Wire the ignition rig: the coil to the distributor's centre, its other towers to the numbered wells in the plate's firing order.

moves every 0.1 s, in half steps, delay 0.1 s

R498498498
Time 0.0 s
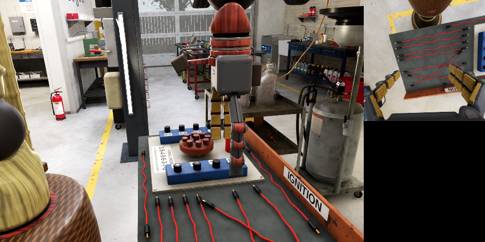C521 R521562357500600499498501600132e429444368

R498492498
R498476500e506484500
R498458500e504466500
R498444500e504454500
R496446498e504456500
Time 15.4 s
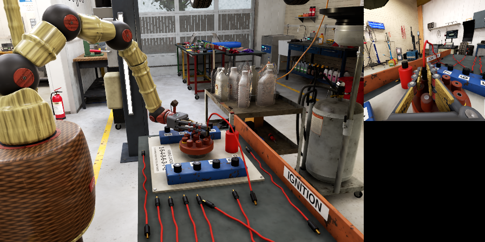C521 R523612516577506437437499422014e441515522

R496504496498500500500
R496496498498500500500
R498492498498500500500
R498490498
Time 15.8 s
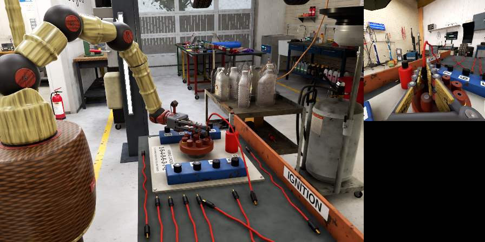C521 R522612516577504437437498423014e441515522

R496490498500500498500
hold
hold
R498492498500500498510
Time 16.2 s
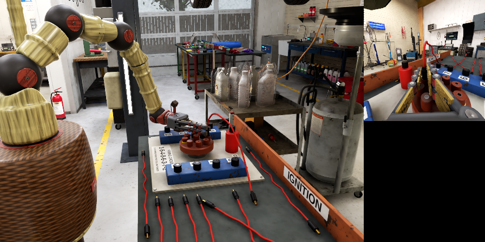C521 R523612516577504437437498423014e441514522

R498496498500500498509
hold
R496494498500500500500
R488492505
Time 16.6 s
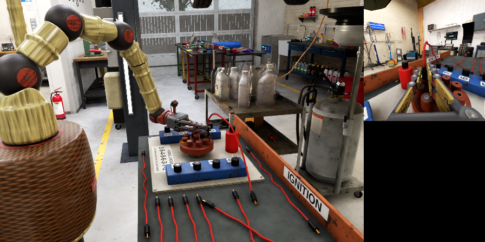C521 R522612516577504437437498423021e441514522

R477484513502500500500
R463470518512502497500
R453460516524508495500
R460464504540518492500
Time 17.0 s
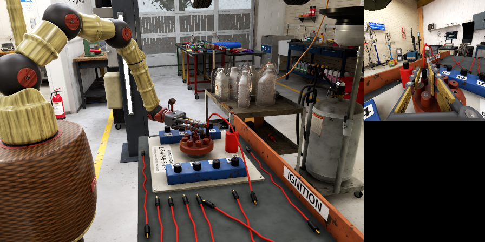C521 R518608519577506437436503423023e436508523

R473476487553526489503
R492484468559536487500
R500488456557542487500
R508490450553546485500
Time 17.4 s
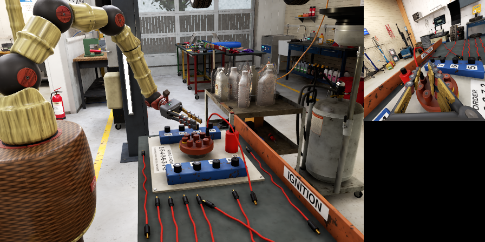C521 R513604517568522430427528438023e435499520

R511492444549548484500
R515492441547550482500
R517492441545552482500
R519494439543554480500
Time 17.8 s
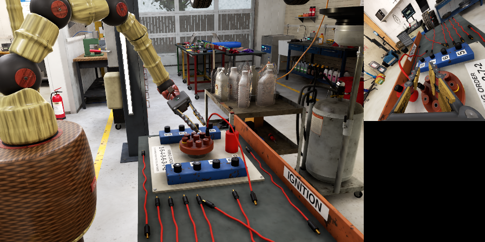C521 R516603507547542422417552479026e440491511

R521494439541556480500
R521496437539556478500
R523494437539558478500
R523496435537560478500
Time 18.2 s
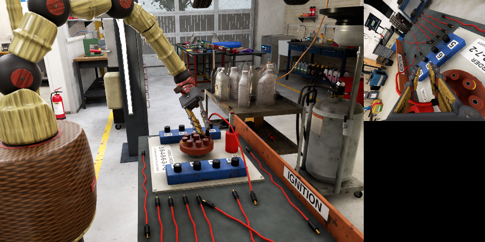C521 R521603493521562424430563532026e449484497

R525494435535560476500
R525496435533562476500
R527496435533564476500
R527498433531566476500
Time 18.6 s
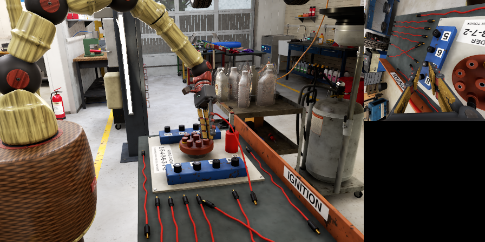C521 R526603480502577437463560571026e455480483

R527500431529566475500
R529502431529568477500
R531500431527570477500
R533502432527572477500
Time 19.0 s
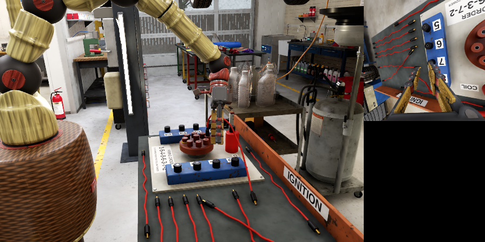C521 R532604469492588453504547588026e458478472

R533504432525572477500
R535506430525574477500
R540510428523574479500
R542518428523576479500
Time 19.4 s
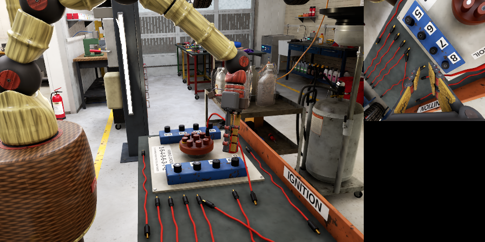C521 R540605454488597479560524576026e463478454

R543524430523576481500
R543526436523578483500
R539528444521578487500
R537536450519568489500
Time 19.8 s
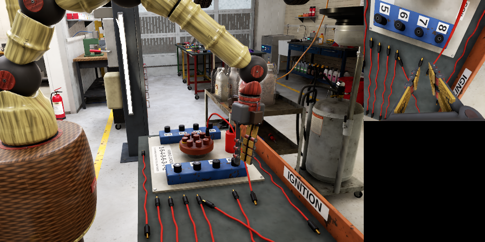C521 R548610442492600497590508543026e466481443

R532544456514554493500
R519544471510532494500
R509536488504514496500
R498520500
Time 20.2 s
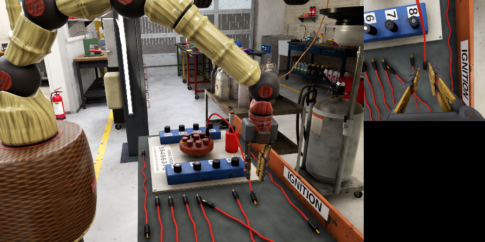C521 R555618433499600510600501505026e470488434

hold
hold
hold
R498498500
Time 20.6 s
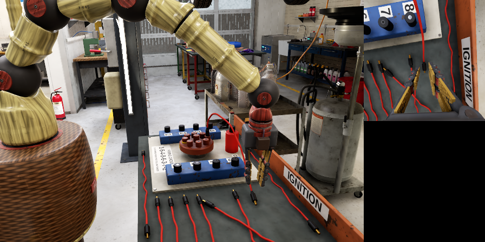C521 R555621433500600510600500504026e470489434

R498512502502498500500
R496534504502496500500
R494550506502496500500
R496550508502496500500
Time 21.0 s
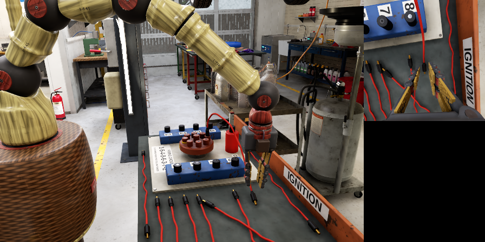C521 R555624433499599511600500505026e471491434

R496542506
R496532504
R496520502
hold
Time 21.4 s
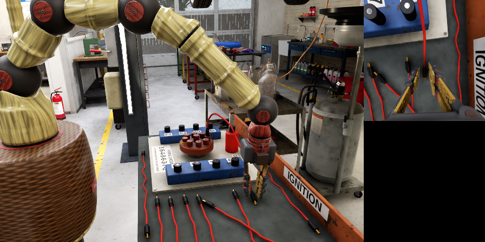C521 R554635434499599512600500507026e474498434

hold
R498496500
R498498500500500500474
hold
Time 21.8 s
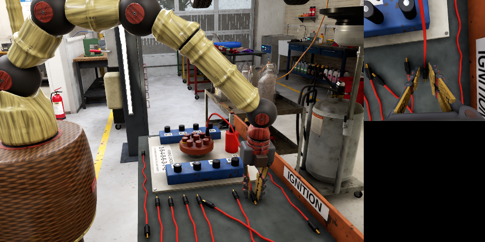C521 R554635435499599512600500507026e474498434

hold
hold
hold
hold
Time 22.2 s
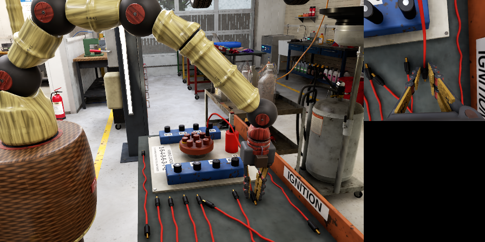C521 R554635435499599512600500507020e474498434

hold
hold
hold
hold
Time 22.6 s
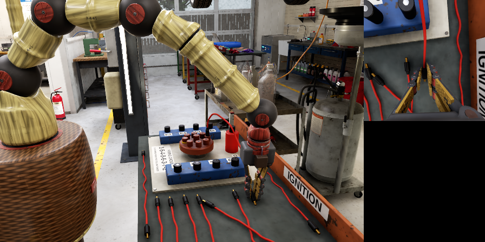C521 R554635435499599512600500507014e474498434

hold
hold
hold
hold
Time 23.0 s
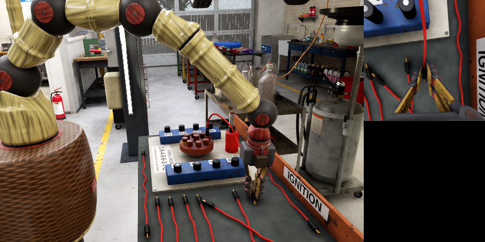C521 R554635434499599512600500507014e474498434

R498480500
R496462498504500498500
R490432498508502498500
R474416499516506497500
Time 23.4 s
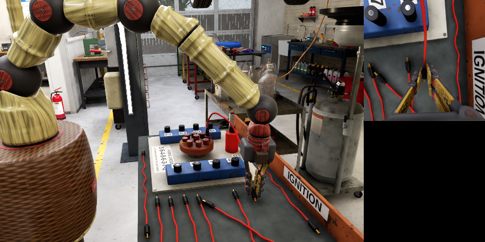C521 R554629434500599514600499507014e472494433

R450410506530510495500
R425422512544512494500
R417438516552514493500
R421452516554514493500
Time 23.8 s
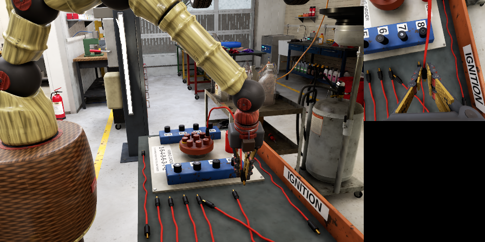C521 R544615436505594534600495499014e463482428

R429464519556514493500
R433472519554514493500
R437474521554514493500
R437476521555514491500
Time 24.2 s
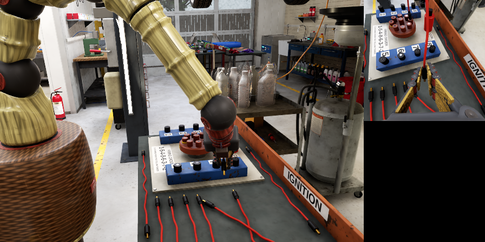C521 R530609439515576564599492487014e453478419

R435478523555516491500
R435480525555516491500
R436482535555514491500
R440490547553514491500
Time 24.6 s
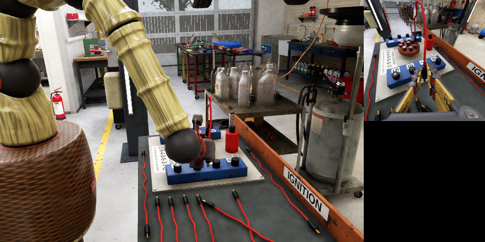C521 R516605445528543586596494472014e448485409

R457506566542512492500
R474522577532510496500
R493528568520504497500
R504522546512502499500
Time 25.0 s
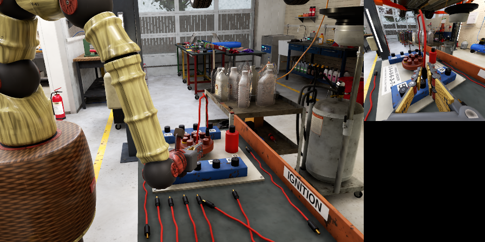C521 R510607457535522591594498465014e450493409

R505510522
R498502508
hold
hold
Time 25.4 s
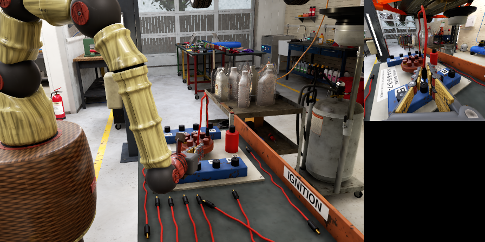C521 R511610461535519592593499464014e453498411

hold
R500498502
hold
R500498504
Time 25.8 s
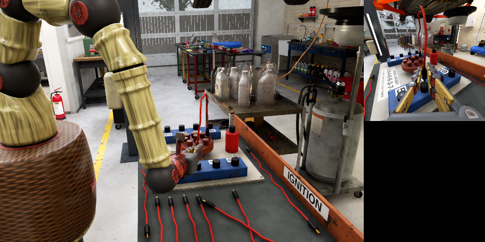C521 R511610461535519592593499464014e453498411

hold
hold
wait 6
R494504502500502498500
R492510502
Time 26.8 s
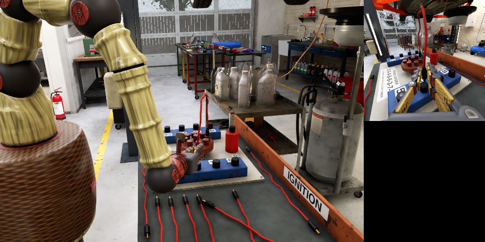C521 R511610461535519592593499464014e453498411

R492514502
R496510500
R498510500
R498510502
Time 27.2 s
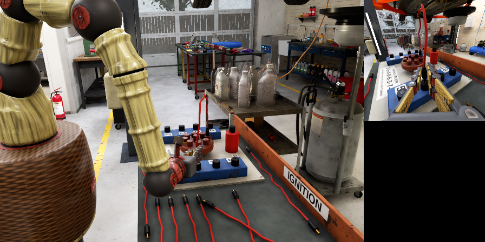C521 R510613461536518591593498464014e454500411

R498506502
hold
hold
R498506504496500500500
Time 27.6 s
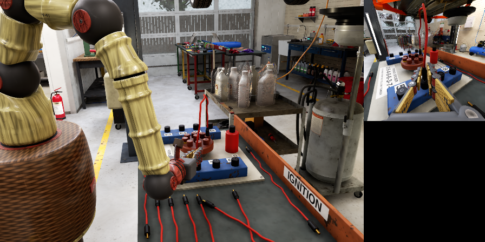C521 R510614461536518592593498464014e455502411

R496512504494500502500
R496516504494500502500
R496518506494500502500
R494520506494500504500
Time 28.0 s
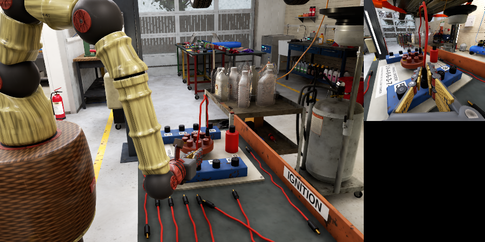C521 R510615461536520591593497464014e455502411

R494524506
R494526506494500506500
R494528506492500506500
hold
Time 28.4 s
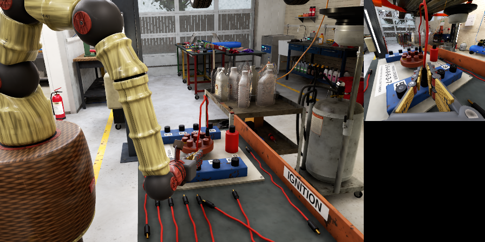C521 R510616461536520591593497464014e455503411

R494520506494502504500
R496512504498500502500
R498504500502500500500
R498498500502500500500
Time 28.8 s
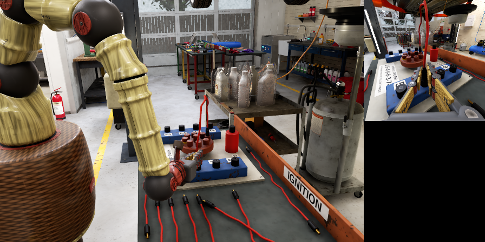C521 R510616461536519591593497464014e455503411

R498494500502502500500
Re488508505
hold
R498494500500500498500
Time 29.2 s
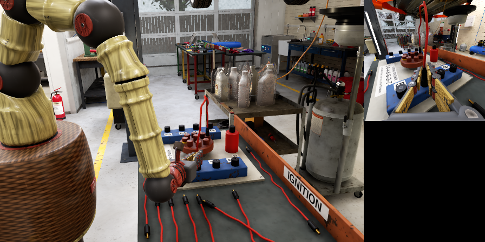C521 R510616461536518591593498464014e454504411

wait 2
R500496500500500498510
R500498502500500498509
hold
R498496500500500500500
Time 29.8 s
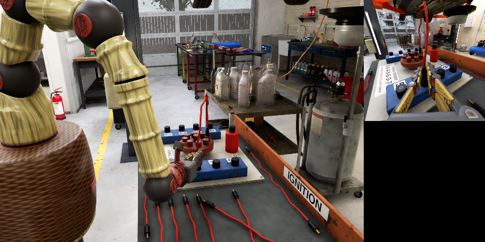C521 R510616461536518591593498464014e454504411

R494490490
R489482475498500498500e487490489
R492468458492498492500e477478483
R499458448485494481500e473466485
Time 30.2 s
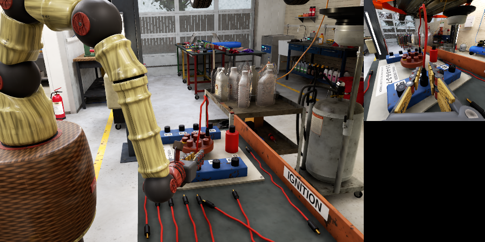C521 R510615459536519591593497464023e453503409

R514460459472480465500
R525474481460468452500
R538482508457458448500
R541486526458452450500
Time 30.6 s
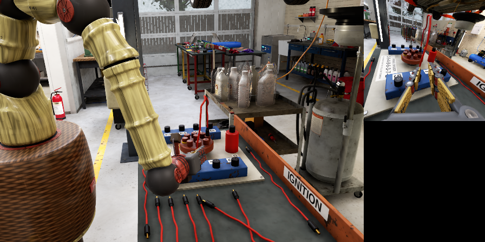C521 R512608451530527591593472477023e449496408

R540490536462450454500
R540492542466448454500
R542494546468446454500
R544494548468446454500
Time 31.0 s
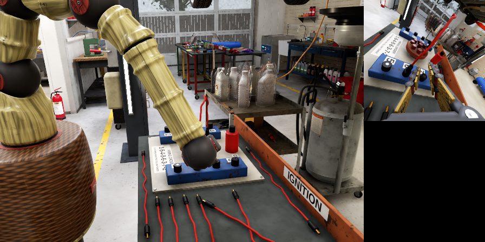C521 R521607456511544589579442519023e453493416

R543496552470446454500
R543496554472444453500
R545498556472442453500
R547498556474442453500
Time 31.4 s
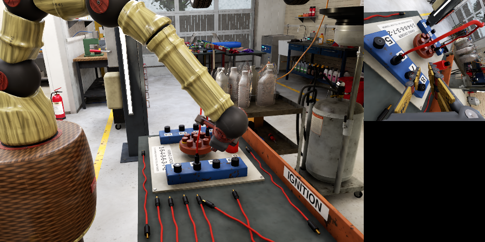C521 R530607466494561579542429557023e459492427

R549498560474440455500
R549498560476438455500
R551498563476438455500
R551500561478438455500
